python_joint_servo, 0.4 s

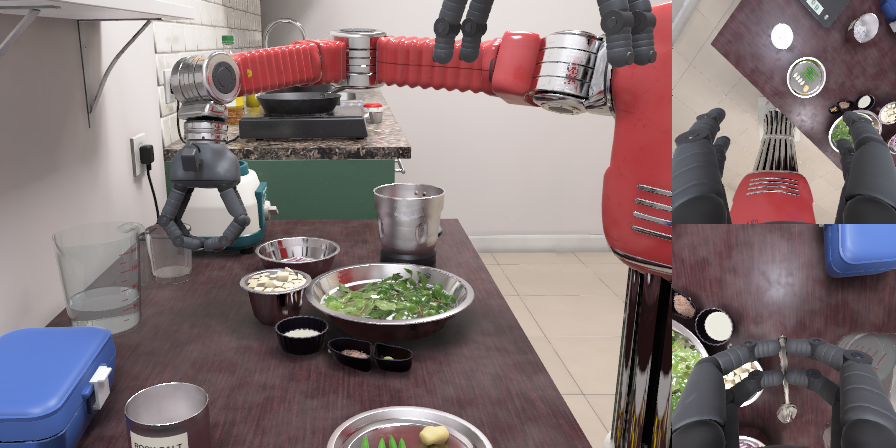R joints 116 79 -113 90 -79 74 -125, 512 -520 127, 18 15 -97, 70 -72 2, 4, tips 18 -10 130, 18 9 130, -18 9 130, -18 -8 130. L joints 135 4 -101 66 -52 98 -29, 509 -33 399, 0 0 -100, 0 -100 0, 126, tips 18 74 147, 18 -74 147, -18 -74 147, -18 74 147. Torso joints 350. Camera 987 246 406, -66 -70 -26, -72 69 -1
right.servo_j([2.032, 1.379, -1.978, 1.577, -1.386, 1.300, -2.181])
right.gripper.move(0.004)
right.move_thumb(0.018, -0.010, 0.130)
right.move_index(0.018, 0.009, 0.130)
right.move_middle(-0.018, 0.009, 0.130)
right.move_ring(-0.018, -0.008, 0.130)
left.servo_j([2.350, 0.068, -1.768, 1.154, -0.908, 1.717, -0.502])
left.gripper.move(0.126)
left.move_thumb(0.018, 0.074, 0.147)
left.move_index(0.018, -0.074, 0.147)
left.move_middle(-0.018, -0.074, 0.147)
left.move_ring(-0.018, 0.074, 0.147)
torso.move(0.350)

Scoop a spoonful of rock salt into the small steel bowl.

right.servo_j([2.026, 1.276, -1.999, 1.592, -1.331, 1.032, -2.097])
right.gripper.move(0.000)
right.move_thumb(0.018, -0.006, 0.127)
right.move_index(0.018, 0.000, 0.124)
right.move_middle(-0.018, 0.002, 0.126)
right.move_ring(-0.018, -0.003, 0.128)
left.servo_j([2.352, 0.067, -1.767, 1.151, -0.907, 1.719, -0.502])
torso.move(0.348)
